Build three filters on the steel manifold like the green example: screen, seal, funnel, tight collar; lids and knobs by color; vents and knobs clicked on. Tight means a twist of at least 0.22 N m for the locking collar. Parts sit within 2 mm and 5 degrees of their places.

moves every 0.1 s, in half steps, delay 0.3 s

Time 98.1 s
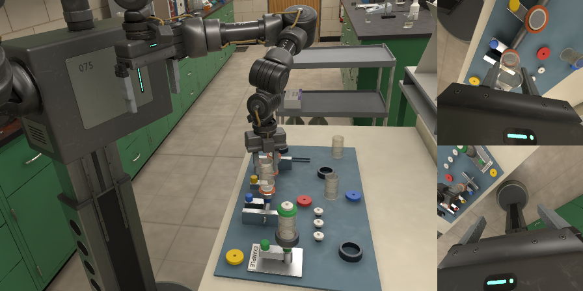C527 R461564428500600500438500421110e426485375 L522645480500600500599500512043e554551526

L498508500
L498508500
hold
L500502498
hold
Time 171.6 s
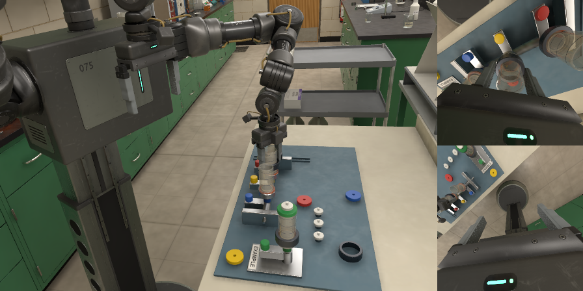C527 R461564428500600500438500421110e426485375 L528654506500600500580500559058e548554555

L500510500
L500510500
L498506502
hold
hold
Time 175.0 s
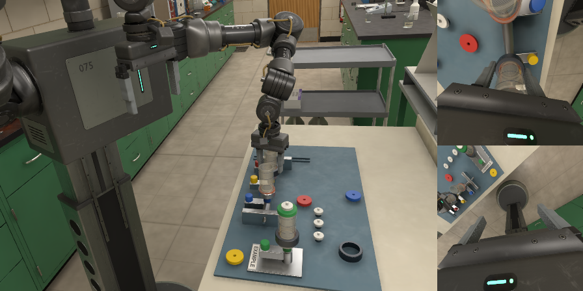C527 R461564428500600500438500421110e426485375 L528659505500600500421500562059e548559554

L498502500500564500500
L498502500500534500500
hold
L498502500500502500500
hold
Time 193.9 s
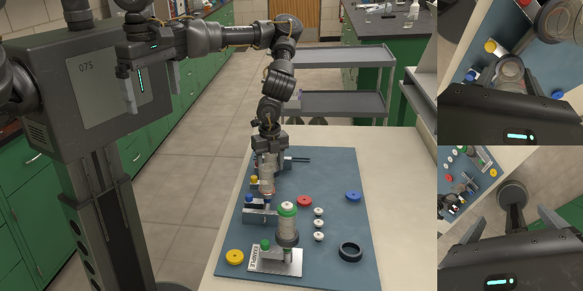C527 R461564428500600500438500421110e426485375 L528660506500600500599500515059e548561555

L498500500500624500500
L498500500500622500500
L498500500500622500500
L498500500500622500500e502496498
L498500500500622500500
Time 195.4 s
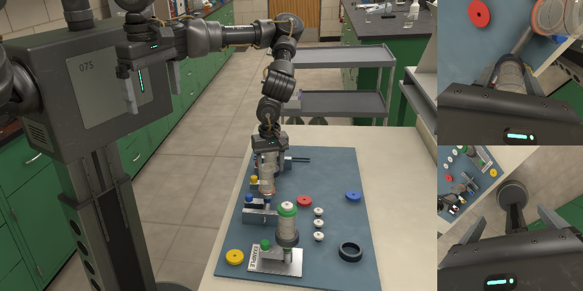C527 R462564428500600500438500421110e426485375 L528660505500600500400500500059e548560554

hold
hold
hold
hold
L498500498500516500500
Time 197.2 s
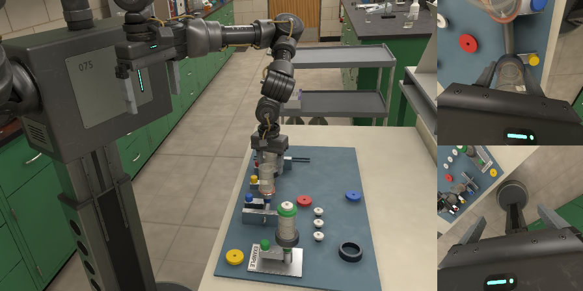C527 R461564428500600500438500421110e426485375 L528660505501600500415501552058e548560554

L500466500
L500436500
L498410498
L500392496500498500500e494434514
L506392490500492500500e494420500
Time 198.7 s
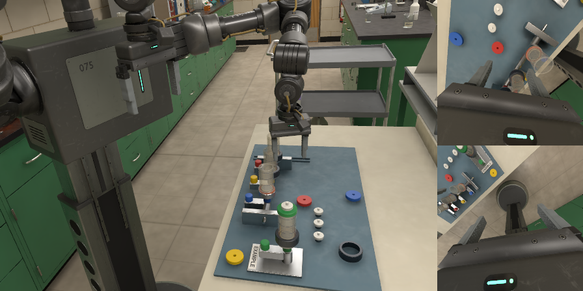C527 R462564428500600500438500421110e426485375 L542638483501600501400501491073e552543535

L545540425500436500500
L543540425498438498500
L543540425498438498500
L542540423500436498500
L544540423500436498500
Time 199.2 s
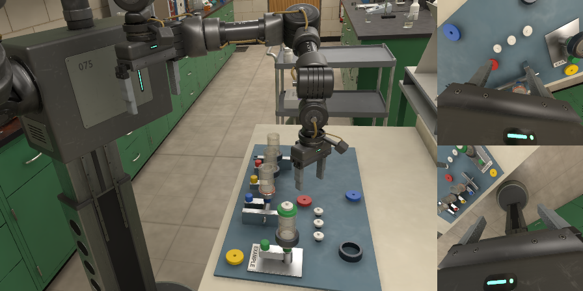C527 R461564428500600500438500421110e427485375 L553649463500600502422501438073e553550515

L542540423500438498500
L543544427500440498500
L539546433500444498500
L531546447500456498500
L523544462498468498500
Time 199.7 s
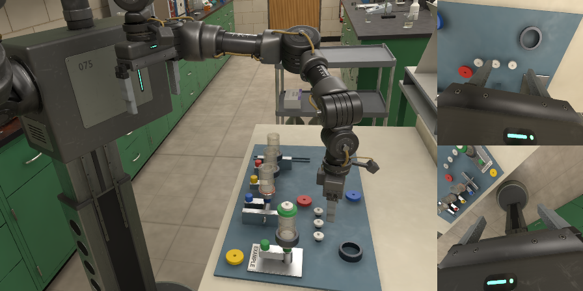C527 R461564428500600500438500421110e427485375 L564659444499600502467501405073e549561494

L514536478498482498500
L508526490500492498500
L504514498
L502506500500500498500
hold
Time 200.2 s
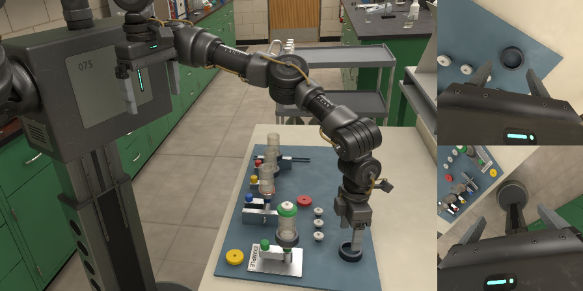C527 R461564428500600500438500421110e427485375 L571670431499600501503501400073e537574474

hold
hold
L500510500
L502522500
L500532500
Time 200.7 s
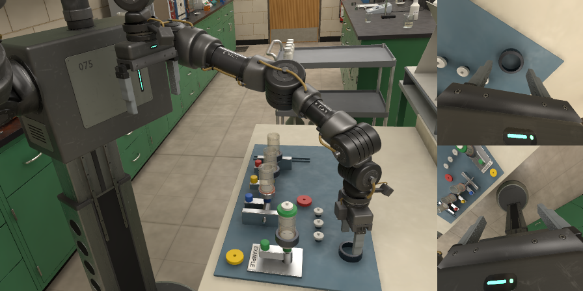C527 R461564428500600500438500421110e427485375 L571672431499600501504501400073e535576472

L500532500
L500528500
L500516498
L500508500
hold
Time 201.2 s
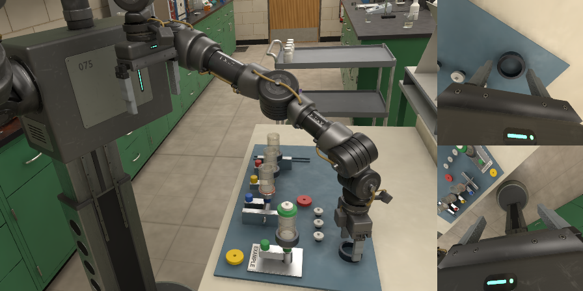C527 R461564428500600500438500421110e427485375 L571678431499600501503501400073e531581468

hold
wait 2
L500498500500500500474
hold
L500500500
L500500500500498500500
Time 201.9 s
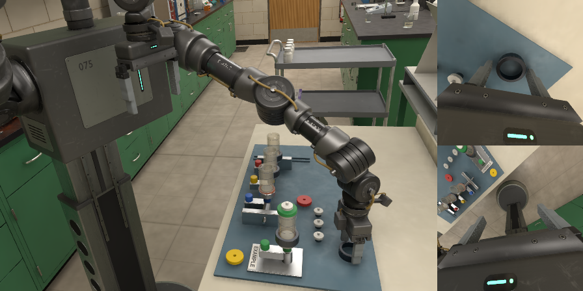C527 R461564428500600500438500421110e427485375 L571680431499600501503501400073e528584466

hold
L498498500500500500500
L498488502500500500500
L494476506500494500500
L482460516500480502500
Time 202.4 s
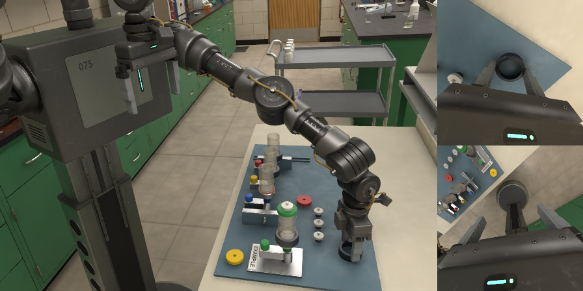C527 R461564428500600500438500421110e427485375 L571680431499600501504501400058e528584466

L471450529500468502500
L463442539500458500500
L455442545498448500500
L451444547498442500500e544468589
L449446551500440500500e536454575
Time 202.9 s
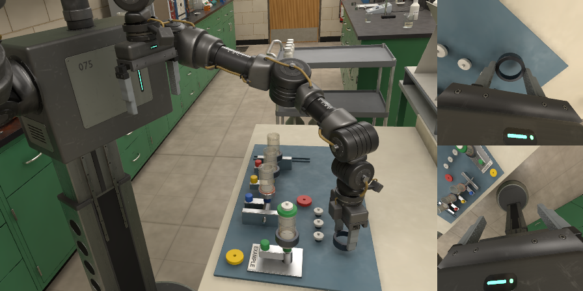C527 R461564428500600500438500421110e427485375 L567671435499600501520501402058e539577479

L445446553502440502500e527442561
L445446553502440504500e521438554
L445448553500440504500e517438550
L447450553500440504500e513438548
Re500500500 L447448553502438502500e509442542
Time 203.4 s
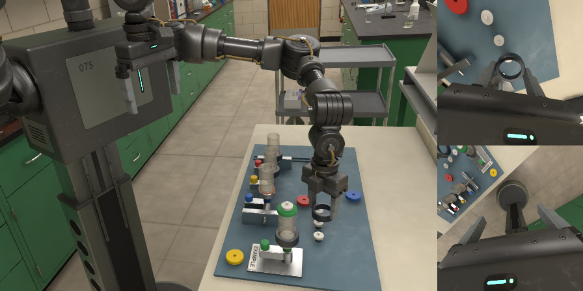C527 R461564428500600500438500421110e426485375 L555657447501600500566499425058e550567502

Re500500500 L445446553502438502500e505444538
L445446553502440502500e503446538
L447448553502440504500e501444538
L447448553502440504500e499450538
L447448553502438502500e497444534
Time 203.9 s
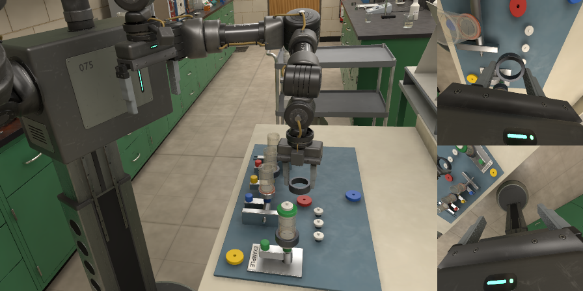C527 R461564428500600500438500421110e426485375 L542643460501600499595499469058e553551514

L447456553502440502500e495448530
L445464553502440502500e495460526
L453488547502448504500e496486522
L465514535502460502500
L480528520502476502500
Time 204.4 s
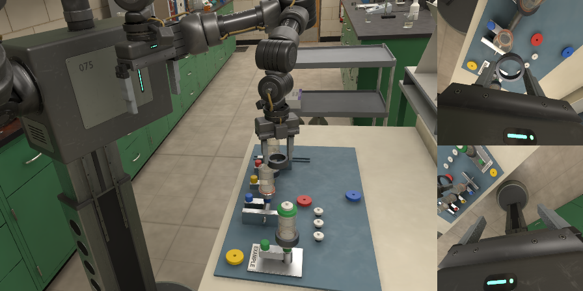C527 R461564428500600500438500421110e426485375 L528630473501600499598500521058e552538523

L490526510502488502500
L498516502
L498506500
hold
hold
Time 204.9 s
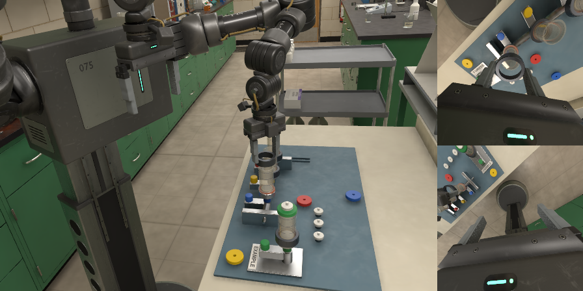C527 R462564428500600500438500421110e426485375 L522633480499600500589501546058e553539526

hold
hold
L500510502
L500518502
L500522502
L500520500
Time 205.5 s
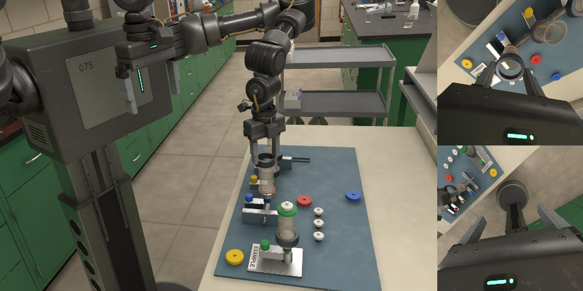C527 R461564428500600500438500421110e426485375 L522634480499600500589501546058e553539525

L500520500
L500520500
L500520500
L500522500
L500534500
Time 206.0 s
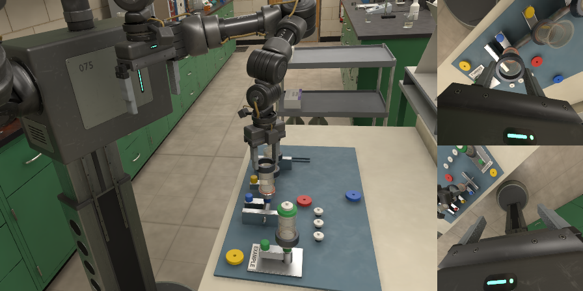C527 R461564428500600500438500421110e426485375 L522639480499600500589501546058e553544525

L500548500
L500554500
L500552500
L500540500
L500528500e500518498
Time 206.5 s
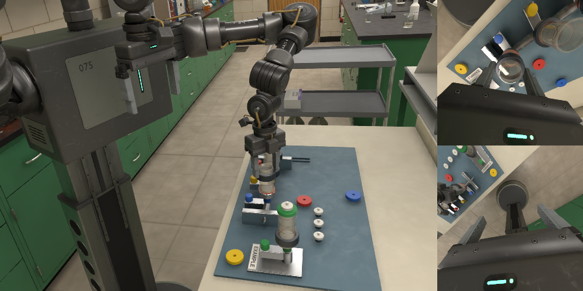C527 R461564428500600500438500421110e426485375 L522647480499600500589501546058e554550524

L498516500e500510498
L498512500e500504496
L500510500
L500510500
L498508500
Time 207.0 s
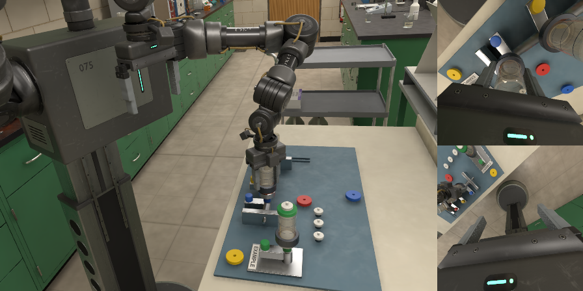C527 R461564428500600500438500421110e426485375 L522657480499600500589501546058e554557523

hold
hold
L500500500
hold
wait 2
L498502500500524500504
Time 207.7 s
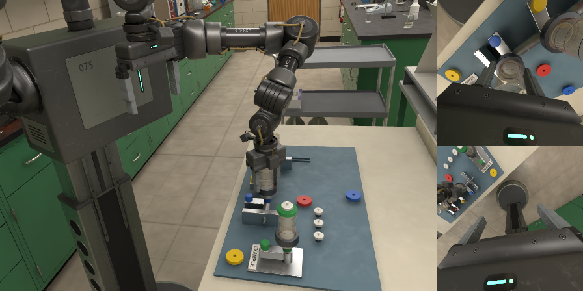C527 R461564428500600500438500421110e426485375 L522658480500600500589500546058e553558522

L498504500500550500500
L498504502500582500500
L498504502500604500500e500500498
L498504502500616500500
L498504502500618500500e500496494
L498504502500618500500
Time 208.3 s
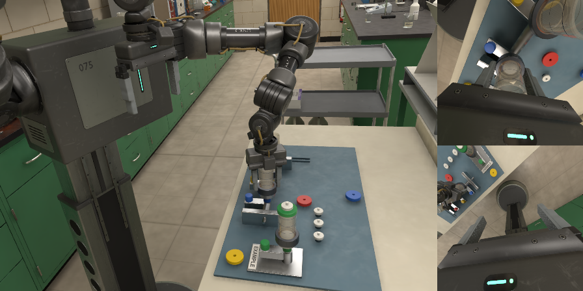C527 R461564428500600500438500421110e426485375 L522658480500600500600500505059e553558522

L498504502500618500500e500494492
L500504502500618500500
L500504502500618500500
L500504502500620500500e500496494
L500504502500618500500
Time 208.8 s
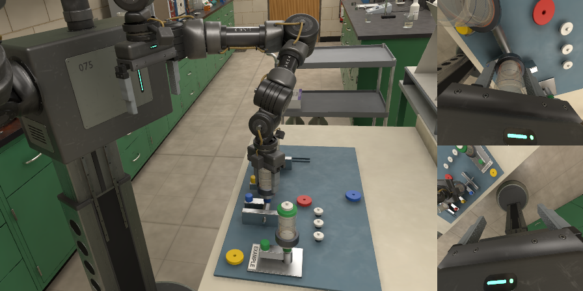C527 R461564428500600500438500421110e426485375 L522659480500600500555500416059e554557521

L500504502500618500500
L500504500500618500500
L500504500500618500500e500516508
L500504500500618500500
L500504500500618500500
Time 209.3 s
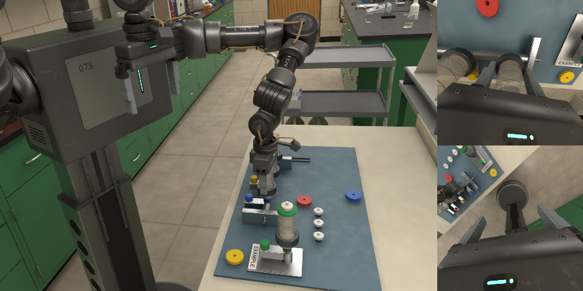C527 R461564428500600500438500421110e426485375 L522659480500600501455500411059e554556520

L500504500500618500500
L500504500500618500500e500496496
L500504498500618500500
L500504498500620500500
L500504498500618500500e500498496
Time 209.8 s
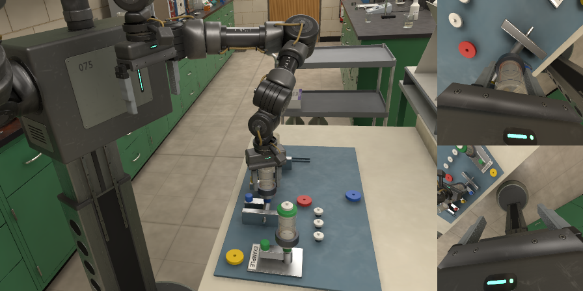C527 R461564428500600500438500421110e427485375 L522659480500600500400500495059e553557521

L498504498498618500500
L498502498498618500500
L498502498500616500500e500496496
L498502498500614500500
L498502500500590500500
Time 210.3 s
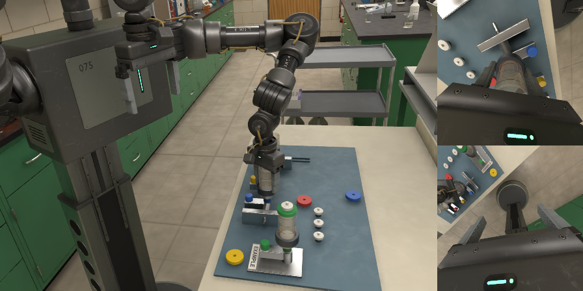C527 R461564428500600500438500421110e426485375 L523659480501600500446501584059e554556520

L498502500500562500500
L498502500500534500500
Le500496496
hold
hold
